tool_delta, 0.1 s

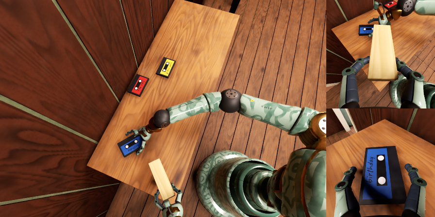R -136 714 121, -71 56 -43, -51 0 86, 80, tips 0 -46 97, 0 45 97. L -5 592 -41, -30 64 71, 92 0 39, 33, tips 0 25 96, 0 -19 96. Camera 730, -2 93 35, 100 2 0

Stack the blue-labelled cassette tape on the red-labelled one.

R495499504500500499501t500500500i500500500 L500500500500500500485t500470487i500539474
